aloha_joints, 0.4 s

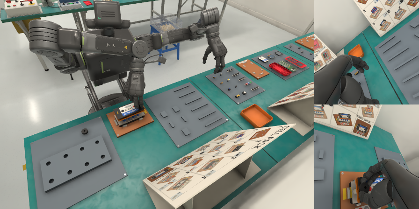R joints 159 8 -110 103 102 -89 118, 505 -7 83, 0 1 -100, 83 -55 -1, 17, tips 15 30 124, 24 61 125, 5 62 125, -10 42 56, -22 41 51. L joints 137 76 -74 107 89 -95 31, 504 389 146, 0 0 -100, -100 -1 0, 74, tips 15 -2 124, 24 -91 126, 7 -91 125, -10 -40 66, -21 -39 59. Torso joints 72. Base. Camera 961 -217 639, -55 37 -75, 50 86 5
[2.383, 1.334, -1.298, 1.871, 1.546, -1.655, 0.536, 0.77, 0.015, -0.002, 0.124, 0.024, -0.091, 0.126, 0.007, -0.091, 0.125, -0.010, -0.040, 0.066, -0.021, -0.039, 0.059, 2.774, 0.145, -1.916, 1.792, 1.781, -1.552, 2.060, 0.18, 0.015, 0.030, 0.124, 0.024, 0.061, 0.125, 0.005, 0.062, 0.125, -0.010, 0.042, 0.056, -0.022, 0.041, 0.051, 0.072, 0.000, 0.000, 0.000]

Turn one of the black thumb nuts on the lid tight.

[2.385, 1.333, -1.297, 1.871, 1.547, -1.658, 0.537, 0.77, 0.015, -0.002, 0.124, 0.024, -0.091, 0.126, 0.006, -0.090, 0.125, -0.010, -0.040, 0.066, -0.021, -0.039, 0.059, 2.631, -0.051, -1.918, 1.378, 2.069, -1.991, 2.705, 0.02, 0.017, 0.046, 0.119, 0.022, 0.055, 0.123, 0.005, 0.055, 0.122, -0.010, 0.042, 0.057, -0.021, 0.041, 0.051, 0.072, 0.000, 0.000, 0.000]
